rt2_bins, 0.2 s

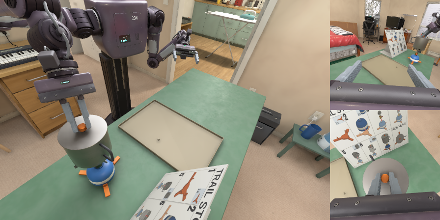R 590 -437 278, 57 -13 -81, -21 -98 0, 18. L 430 154 247, 75 -65 -14, -65 -76 6, 110. Base. Camera 897 -468 575, -50 54 -67, 67 73 9

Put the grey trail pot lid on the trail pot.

0 128 128 128 128 128 128 173 128 128 128 128 128 128 0 128 128 128
